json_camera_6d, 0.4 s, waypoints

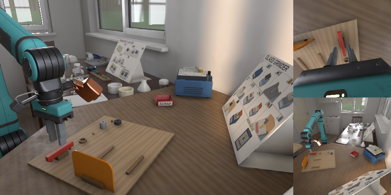R -263 122 633, 1 93 36, -88 -17 45, 29. Base. Camera 414, 0 -93 -36
{"arm": {"position": [-0.263, 0.122, 0.633], "rotation": [-0.478, 0.317, -0.819, -0.878, -0.167, 0.448], "gripper": 0.029}, "base": [0.000, 0.000, 0.000]}

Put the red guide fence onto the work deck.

{"arm": {"position": [-0.262, 0.156, 0.646], "rotation": [-0.478, 0.319, -0.818, -0.879, -0.169, 0.447], "gripper": 0.029}, "base": [0.000, 0.000, 0.000]}
